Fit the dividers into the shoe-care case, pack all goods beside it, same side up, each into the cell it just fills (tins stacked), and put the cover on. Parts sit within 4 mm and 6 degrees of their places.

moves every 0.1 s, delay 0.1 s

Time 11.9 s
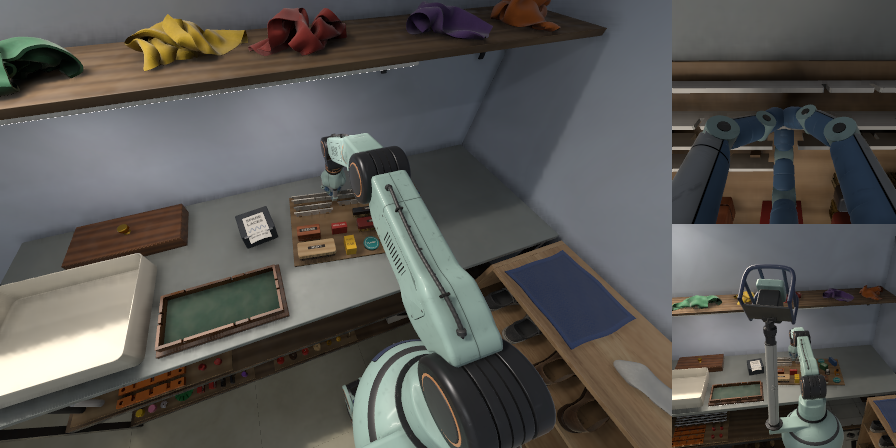C553 R497677425498599510594505466000t500493645i505502645m491505646e521578344 E482553

R498459497500497500500
R492462490500491500500
R486472482499485500500
R482485477499480500500
R479495475499478499500
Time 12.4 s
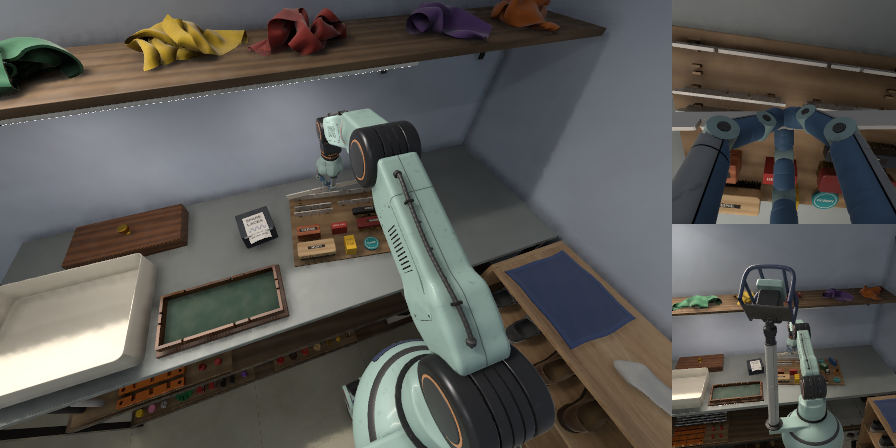C553 R492659420497599510598505482000t500493645i505502645m491505646e521563339 E481553

R478499473499477499500
R479500474499476500500
R479500474499476500500
R479500473499476499500
R478500473499477499500
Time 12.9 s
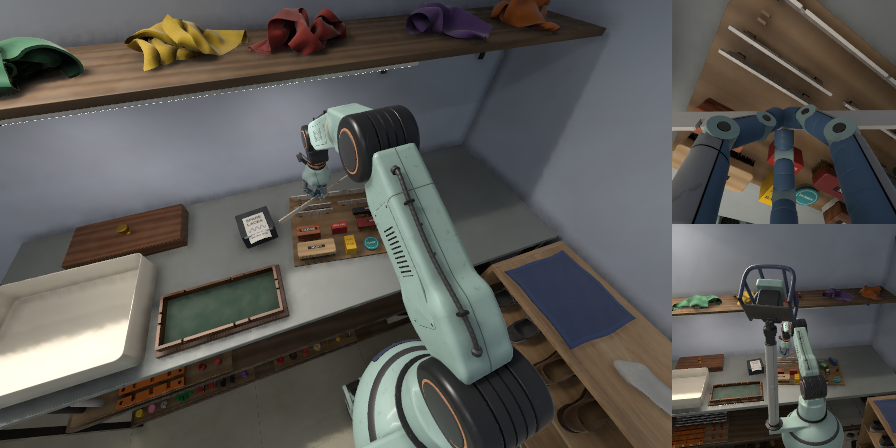C553 R481658405494600506596504527000t500493645i505502645m491505646e516553333 E481553

R478501474499477499500
R478500474499476500500
R479500473499476500500
R479500473500477499500
R478500473500477499500
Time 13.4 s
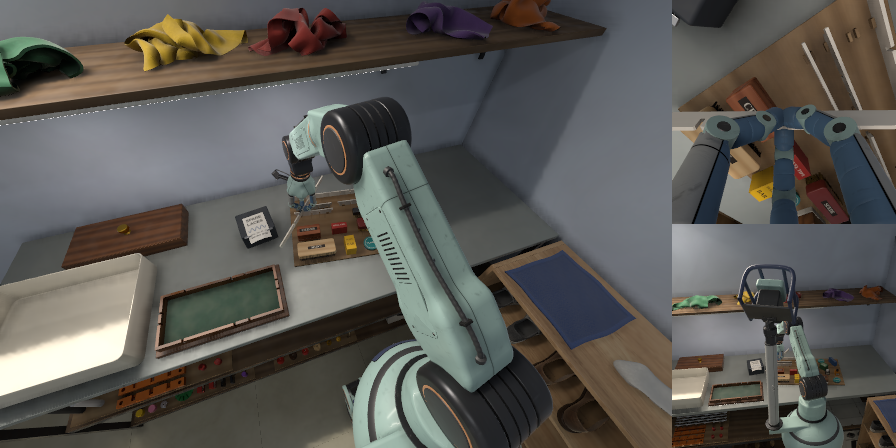C553 R469659390493600502575504566000t500493645i505502645m491506646e510548327 E482553

R479500474500477499500
R478500474500476499500
R479500474499477499500
R478500473499477499500
R478500473500476500500
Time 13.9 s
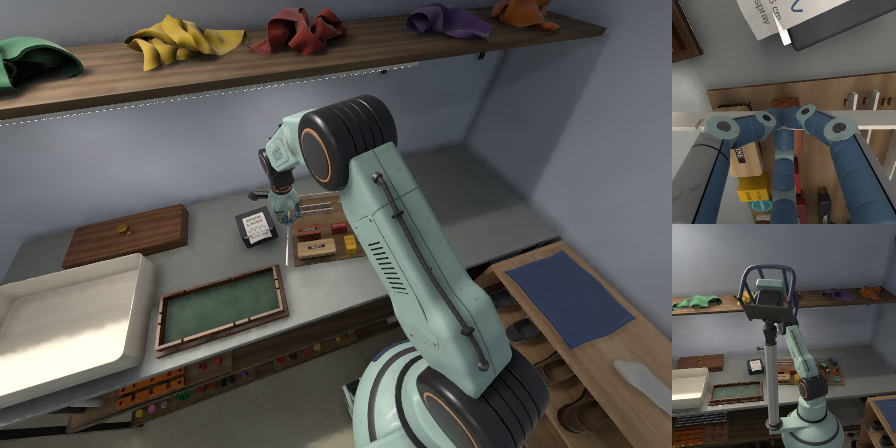C553 R457659376495600499539503592000t500493645i505502645m491505646e503544321 E481553

R479500474500476500500
R479499474500477499500
R479500473500477499500
R478500473500477500500
R478500473500476500500
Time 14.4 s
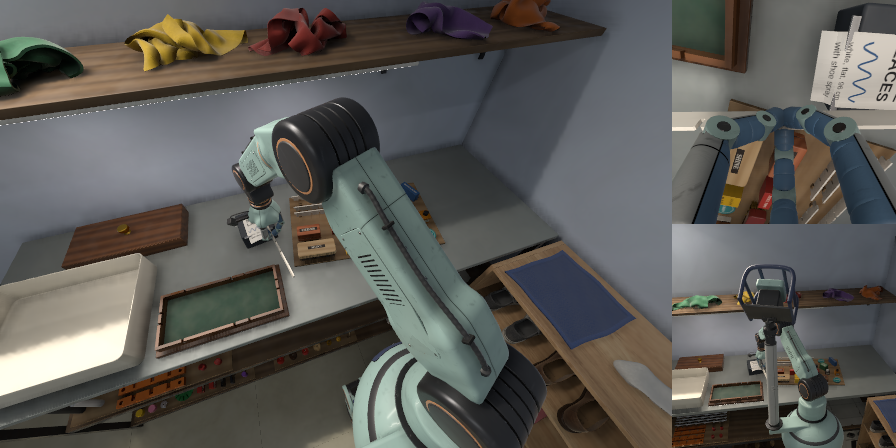C553 R445659361496600498495502600000t500493645i505502645m491505646e497542314 E482553

R479500474500477499500
R479500474500477499500
R478500473501477500500
R478500473501477500500
R479500474500477500500
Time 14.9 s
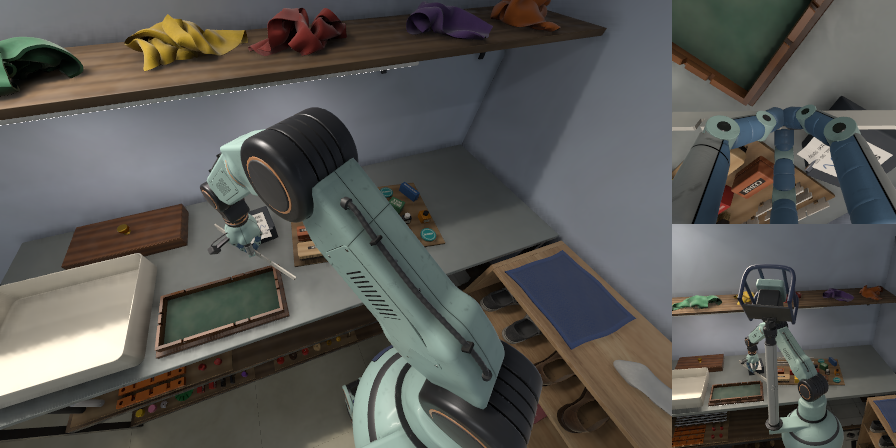C553 R434658346498600498452501588000t500493645i505502645m491505646e490542307 E481553

R478500473500476500500
R479500473501477500500
R479500473501477500500
R478500473501476500500
R478500474501476500500
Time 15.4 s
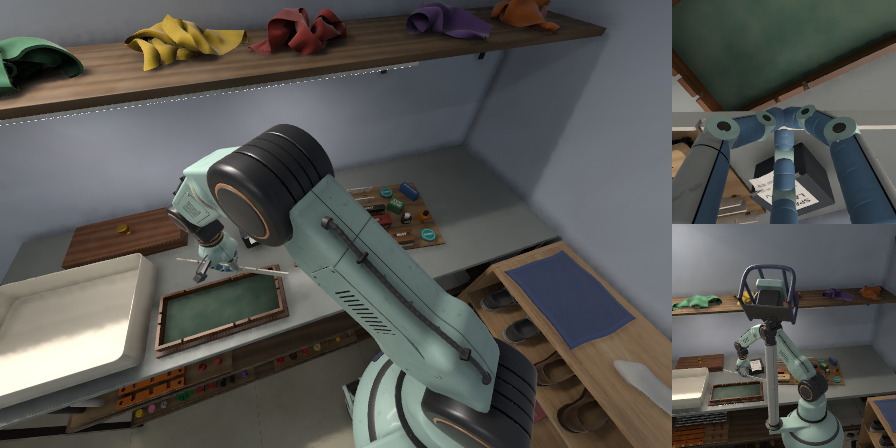C553 R422659331500600499419500558000t500493645i505502645m491505646e483543299 E481553

R480500475501478500500
R482500477500480500500
R485500480500483500500
R489500486500488500500
R494500493500494501500
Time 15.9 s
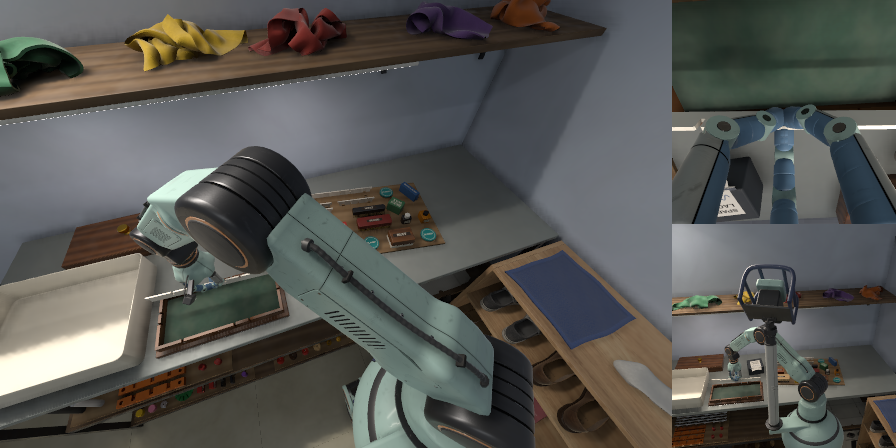C553 R412659319500600500403500524000t500493645i505502645m491506646e478545292 E481553

hold
R500499500500500500500
hold
R500500500
R501501500
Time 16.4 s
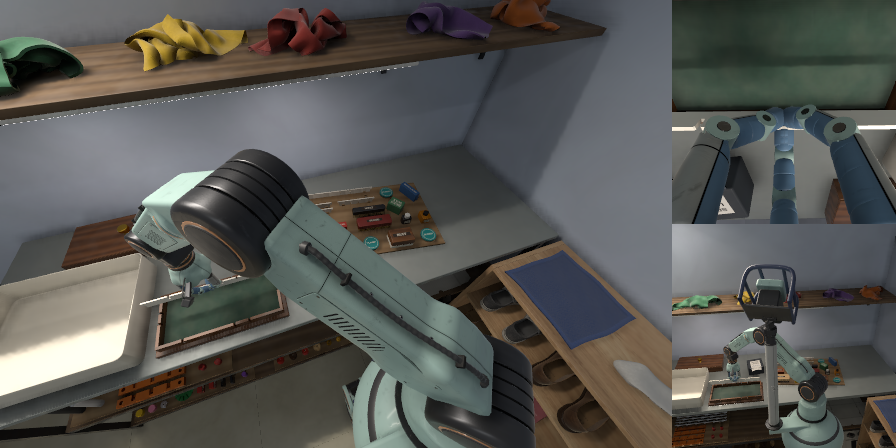C553 R411658318500600500402500521000t500493645i505502645m491505646e477545291 E481553

R503506499501500499500
R505512499503501499500
R503519500
R502523500
R500522500
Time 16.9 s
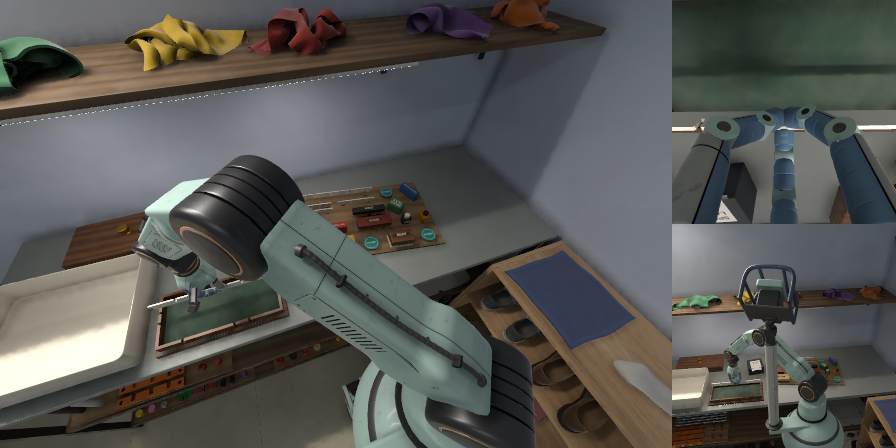C553 R413665318501600502402500522000t500493645i505502645m491506646e476547291 E481553

R500517500
R500509500
hold
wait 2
R500501500
R500502500499500500500
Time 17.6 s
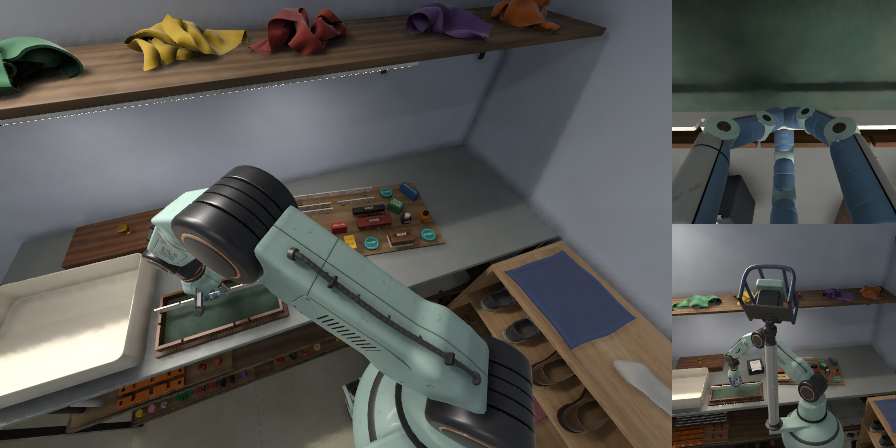C553 R413671318501600502402500522000t500493645i505502645m491505646e474551292 E481553

R500503500
R500504499
R500505499
R500506500
R500506501
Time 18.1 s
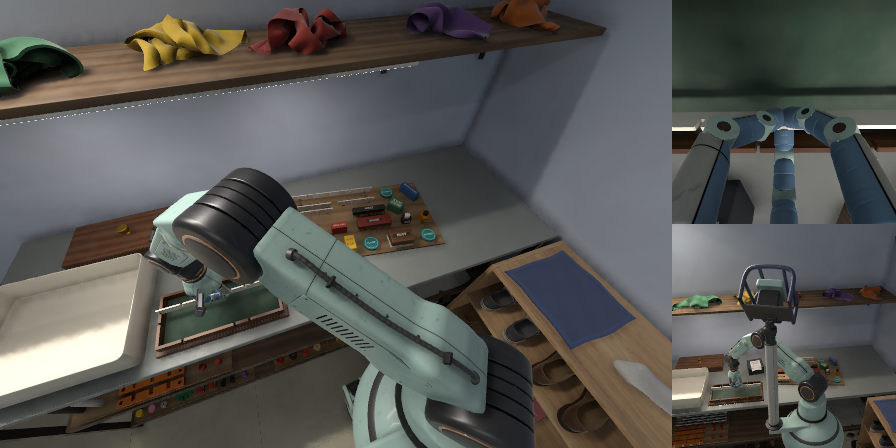C553 R413673318501600501402500522000t500493645i505502645m491506646e473552292 E481553

R500505500
R500503500
R500502500
R500502500
R501503500
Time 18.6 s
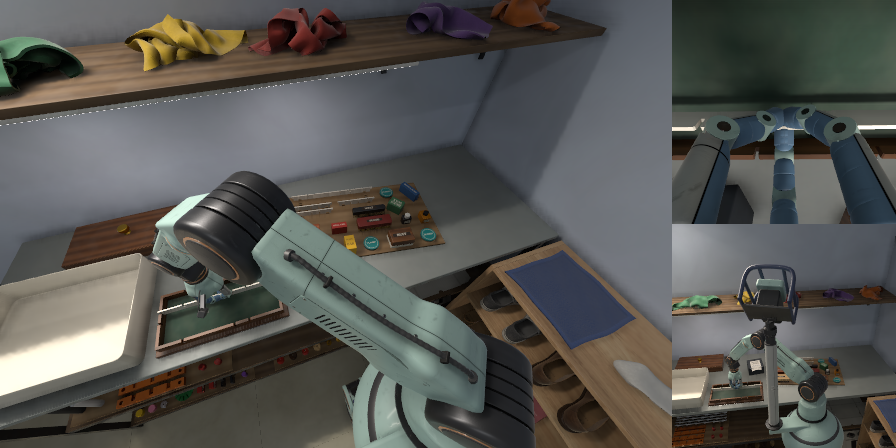C553 R413675318501600502402500522000t500493645i505502645m491506646e472554293 E481553

R500504500
R500504500
R499503500
R499503500
R500504500
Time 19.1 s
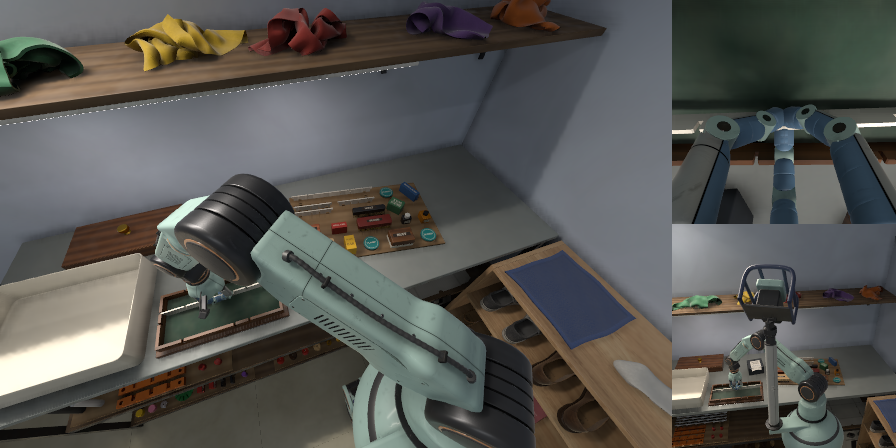C553 R413677318501600502402500522000t500493645i505502645m491505646e472555293 E482553

R500506500
R500500500
hold
hold
hold
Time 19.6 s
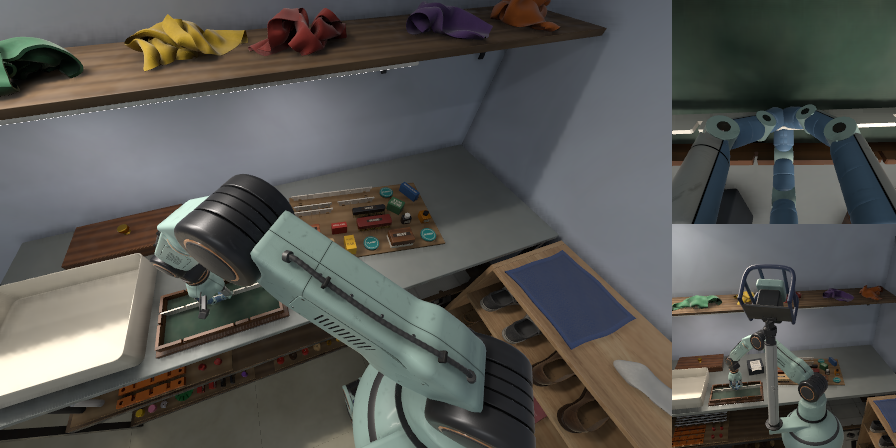C553 R413677318501600502402500522000t500493645i505502645m491505646e472555293 E482553

hold
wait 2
R499500499
R498501499
R499504499500499500500
R500506499
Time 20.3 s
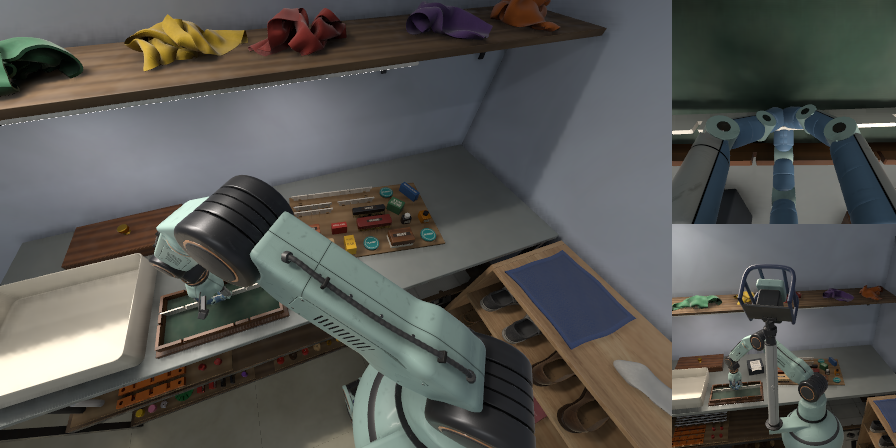C553 R412677318501600502402500522000t500493645i505502645m491505646e472555293 E481553

R501507499
R501506499
hold
hold
R500500500
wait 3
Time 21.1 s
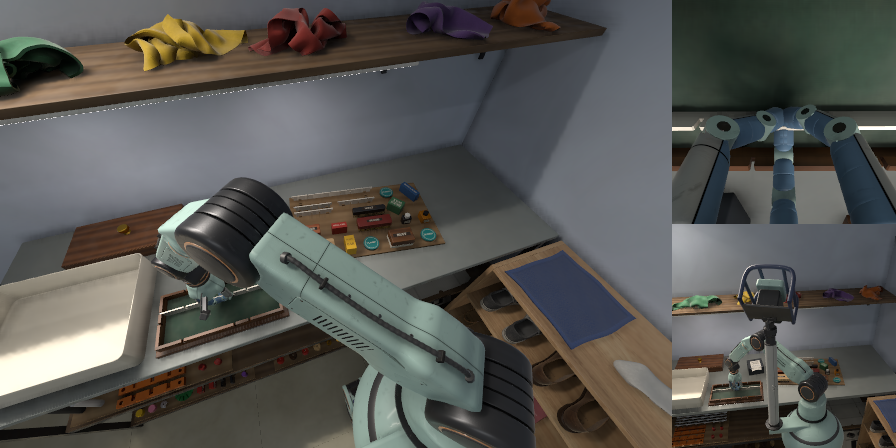C553 R413679318501600502402500521000t500493645i505502645m491505646e471556293 E482553

Rt500513493i483491488m519489488
Rt500504498i495497497m506497497
Rt500499500i501501500m499501500
Rt500496500i503502500m498501500
Rt500495499i504503499m497502499
hold
Ri502501500
Rt500499501i502501501m501500500
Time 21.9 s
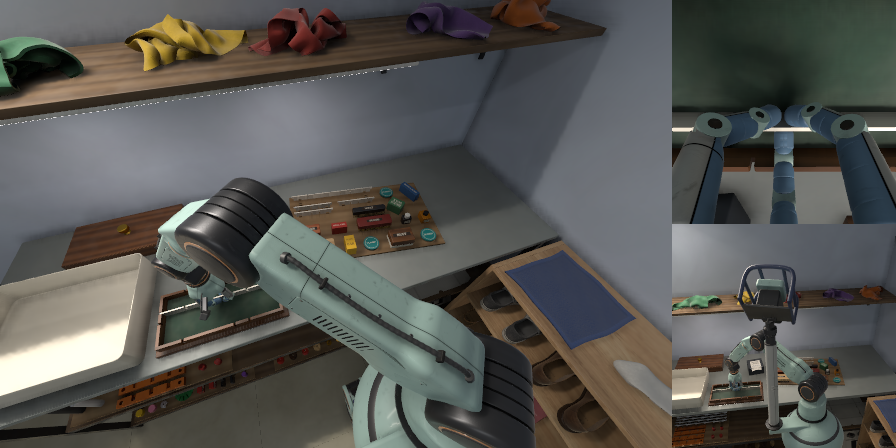C553 R413679318501600502402500521009t500488645i509505645m487507646e471556293 E482553

R500498500t500495501i506503501m498501500
R500491499t500495501i505504501m498501501
R501480499i504503501
R502463502m498501501
R507454509t500497500i503502500m498502500
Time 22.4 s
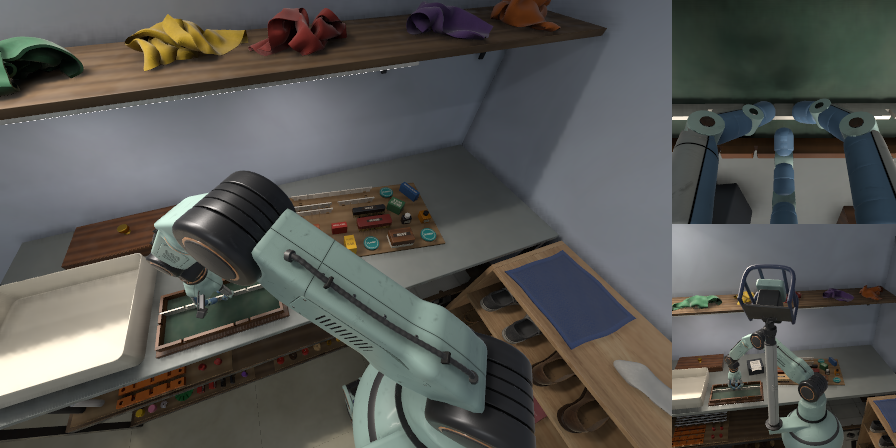C553 R413672317501600502402500521019t500482646i515509646m485509647e473553292 E481553

R518462525501501500500
R528479540i502501500
R533492547501502500500m499500500
R535498549502502500500
R536501549502502500500
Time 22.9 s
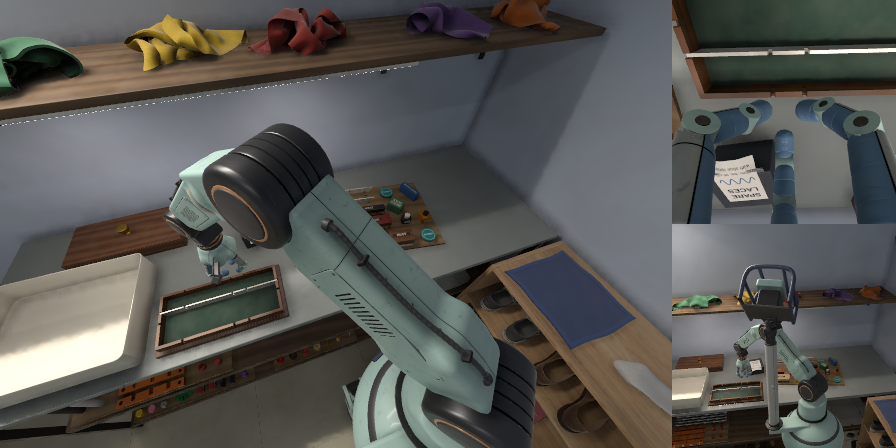C553 R425658336500600503403499523024t500480646i517510646m483510647e483542298 E481553

R535501549502502500500
R535501549502502500500
R535501549503501500500
R535501548503501500500
R534501548502502500500
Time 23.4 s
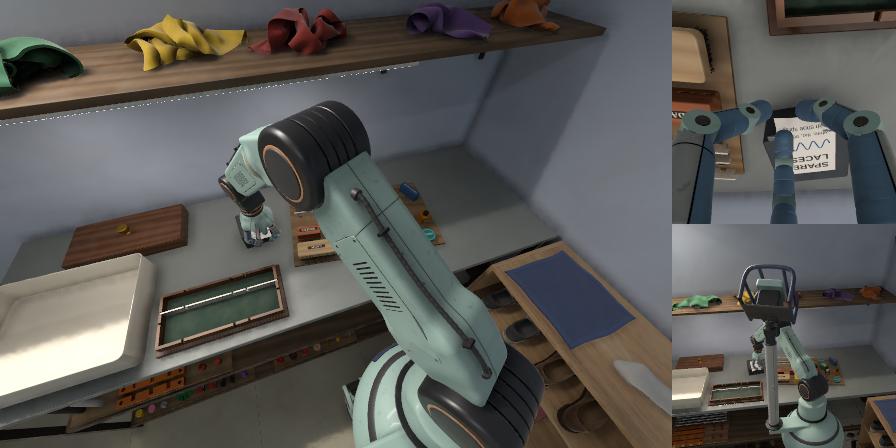C553 R445659363499600507403497526024t500480646i518510646m483510647e494542310 E481553

R535501549502502500500
R535500550503502501500
R535500548
R535501548502502500500
R534501549502502500500
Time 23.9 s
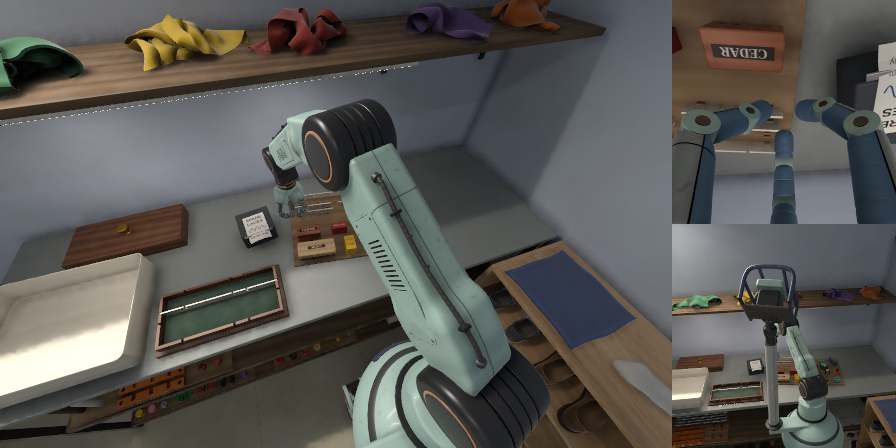C553 R464659390498600510404495529024t500480646i518510646m483510647e504547323 E481553

R535501550503502500500
R535500548503502501500
R536500548502502501500
R534501547502502500500
R530501544503502500500
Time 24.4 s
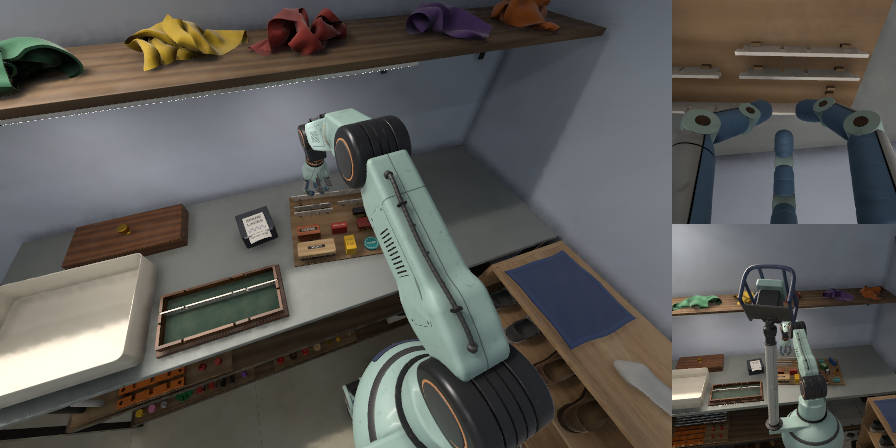C553 R483660417497599513406493532024t500480646i518510646m483510647e514558335 E482553

R524501534
R515500520
R507500510
R501500503
R500500500
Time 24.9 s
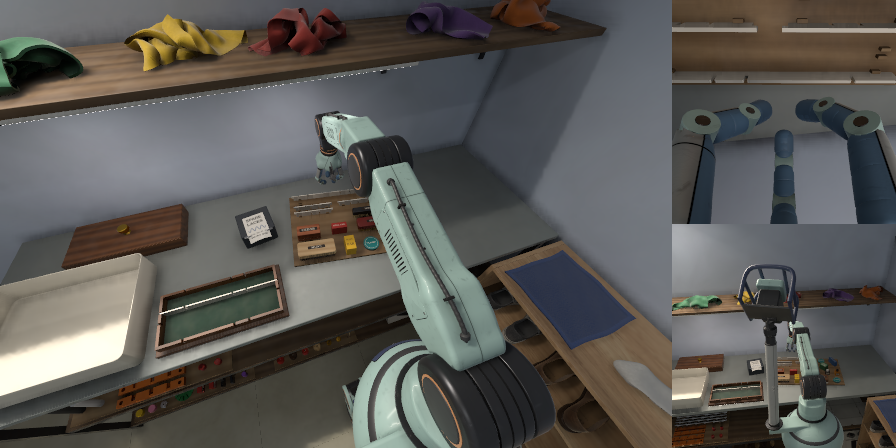C553 R492660430497599515406492533024t500480646i518510646m483510647e520571342 E481553

hold
R500503500
R500514500
R499526501
R499537501500501500500
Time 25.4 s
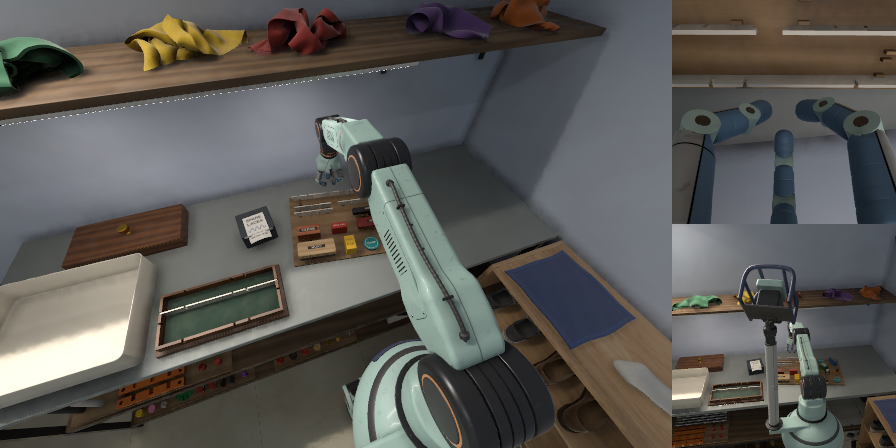C553 R492664430498599515406493533024t500480646i518510646m483510647e520573342 E481553

R500542501
R500532501
R500520500
R500508500
R500503500
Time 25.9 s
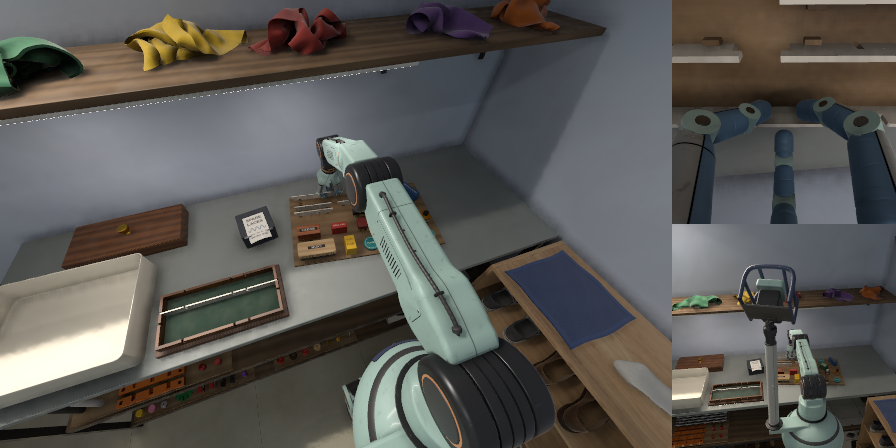C553 R492680430498599515406493534024t500480646i518510646m483510647e519585344 E481553

hold
hold
Rt500504500i496498500m504498500
hold
Rt500504500i496498500m504498500
Rt500504500i496498500m504497500
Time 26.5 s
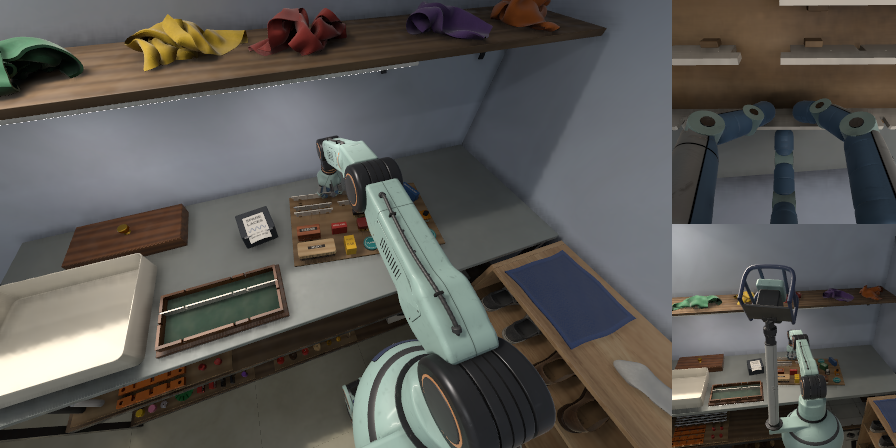C553 R492681430498599515406493534018t500483646i515508646m486508647e519586344 E481553

Rt500504500i496498500m504497500
Rt500504500i496498500m504497500
Rt500504500i496497500m505498500
Rt500504501i496497500m501500500
Rt500504500i495497500
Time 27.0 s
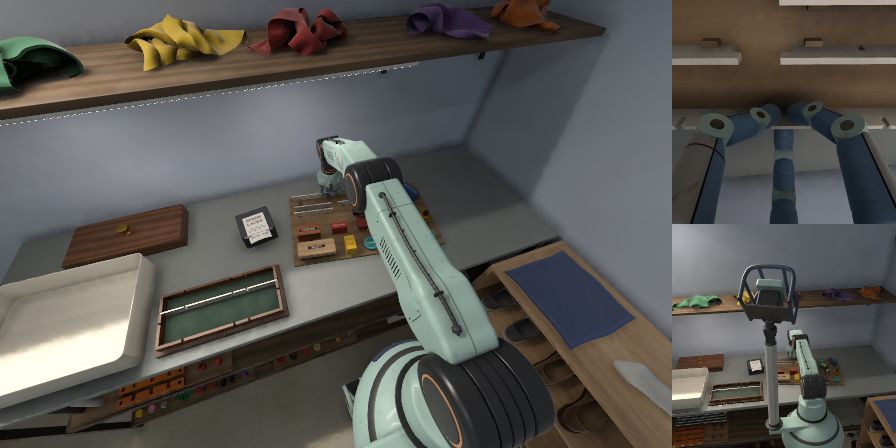C553 R492680430498599515406493534007t500489646i510505647m490506648e519585344 E481553

Rt500505500i495498500
Rt500503499i498500499m503498498
Rt500509495i489494492m514492492
Rt500515490i480489485m523487485
Rt500517489i478488483m525485482
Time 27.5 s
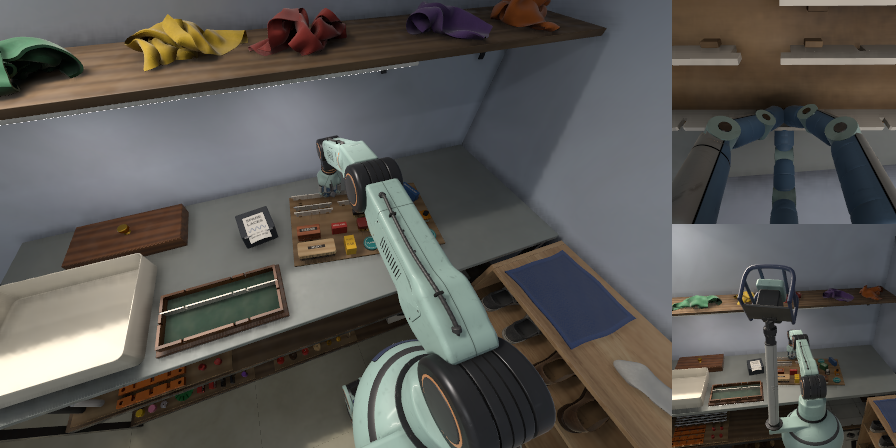C553 R492681430498599515406493534001t500493646i506503646m490506647e519585344 E481553

R500497500
R500488500t500517489i478488483m525486482
R500477500m525485482
R500466500i477488482m525485481
R499459498t500518489
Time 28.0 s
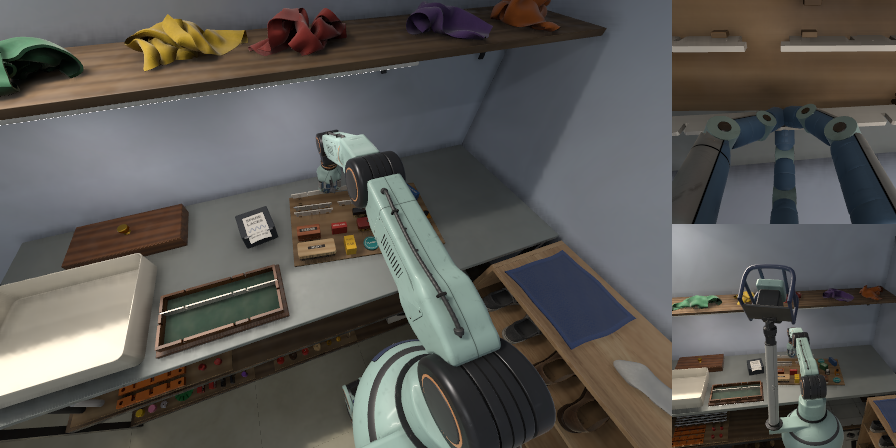C553 R492673430498599515406492534000t500493646i506502646m491506647e519581344 E481553

R496457494t500518488i476488481m526484480
R491462485t500519488i476487481
R480475470499499500500
R470488456498498500500
R465495449497498499500
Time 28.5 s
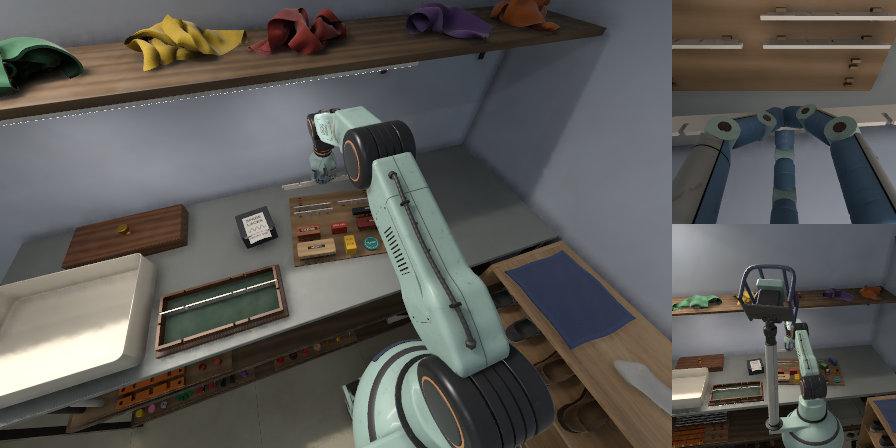C553 R486655421497599515406492533000t500494646i506502646m491506647e518562338 E481553

R465498448497498499500
R466500449497498500500
R466500449497498500500
R464500448
R464500448498498500500
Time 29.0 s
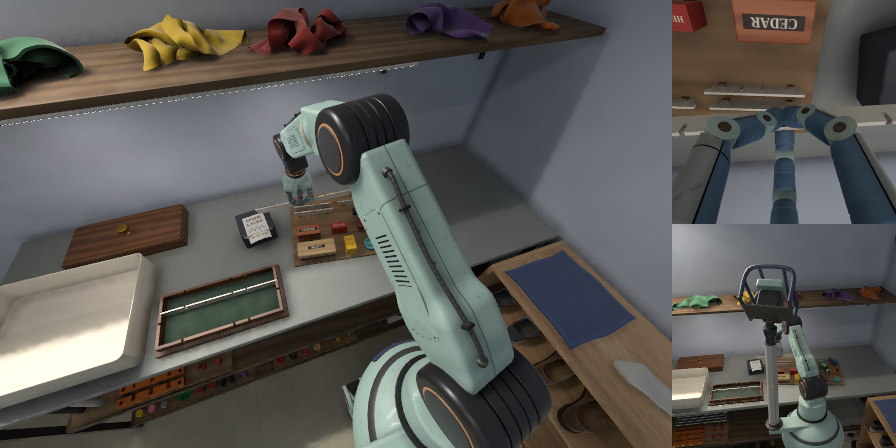C553 R467654392498599511405495530000t500494646i506502646m491506647e508546325 E481553

R465500448497498500500
R466500449497498500500
R465500448497498499500
R465500449497498499500
R465500449497498500500
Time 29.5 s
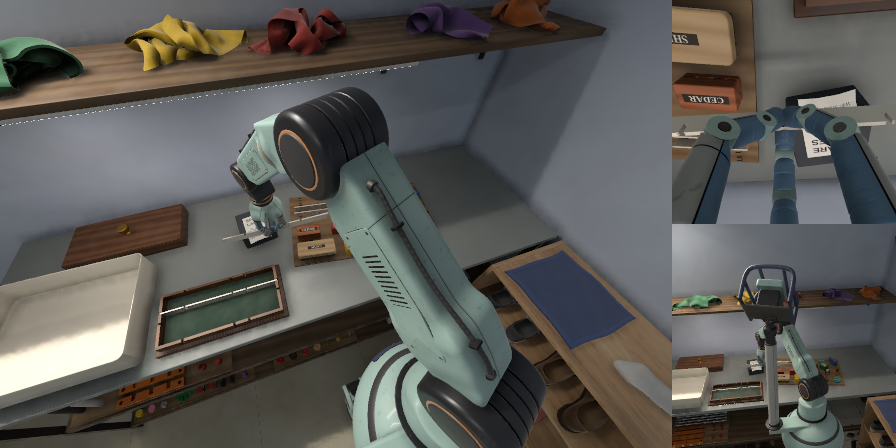C553 R448654363499600507404497527000t500494646i506502646m491506647e499539312 E481553

R465500448498498500500
R465500447498498500500
R465500448497498500500
R466500449497498500500
R465500449497498500500
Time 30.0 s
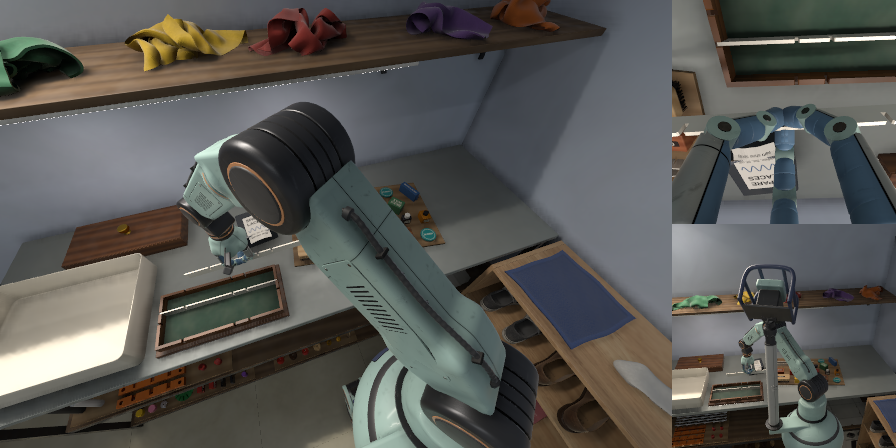C553 R429654334499600503403499523000t500493646i506502646m491506647e489537299 E482553

R465500449
R469500453498499500500
R476500464498498500500
R484500477
R493500489499500500500
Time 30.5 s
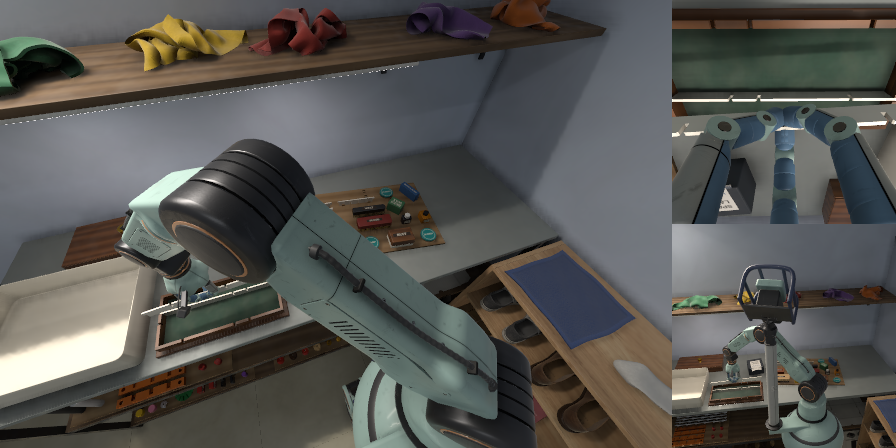C553 R413654311500600501402500520000t500493646i506502646m491506647e479539287 E481553

hold
hold
R500501501
R500507500503503502500
R501516499505506504500
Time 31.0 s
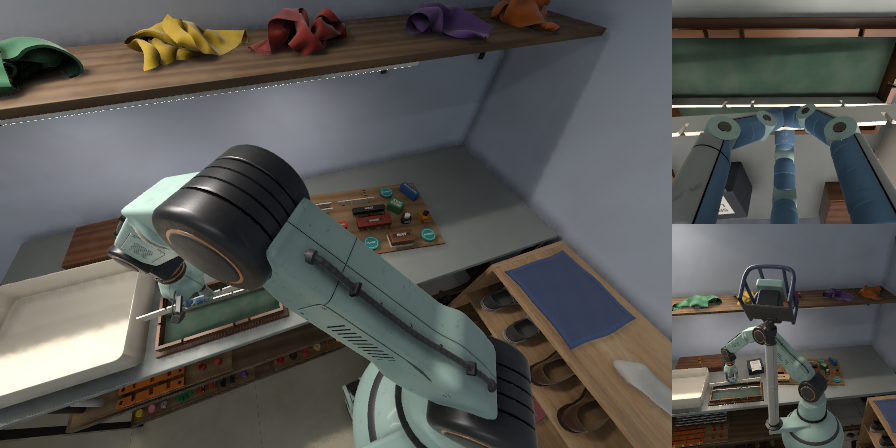C553 R412655309500600501402499521000t500494646i506502646m491506647e478540286 E481553

R501525499
R501531500
R500529501501501500500
R500524500
R500514500
